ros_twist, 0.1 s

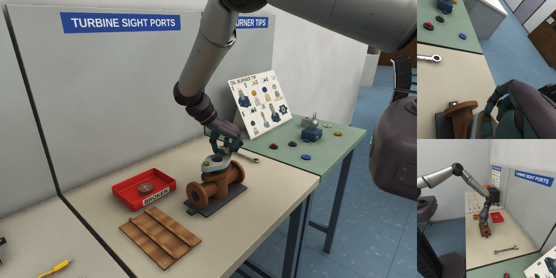R 538 -53 134, 0 -1 -100, -72 -69 1, 5, tips 12 32 108, 19 60 110, 7 45 63, -10 43 56, -22 42 51. Base. Camera 121 543 505, 58 -71 -40, -78 -63 -1

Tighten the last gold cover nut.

twist: {linear: {x: -0.007, y: 0.010, z: -0.018}, angular: {x: 0.11, y: -0.01, z: 0.41}}
gripper: {position: 0.000}
thumb: {thumb_x: -0.017, thumb_y: -0.050, thumb_z: 0.061}
index: {index_x: -0.025, index_y: 0.059, index_z: 0.055}
middle: {middle_x: 0.000, middle_y: 0.000, middle_z: 0.000}
ring: {ring_x: 0.000, ring_y: 0.000, ring_z: 0.000}
little: {little_x: 0.000, little_y: 0.000, little_z: 0.000}
cmd_vel: {linear: {x: 0.000, y: 0.000}, angular: {z: 0.00}}
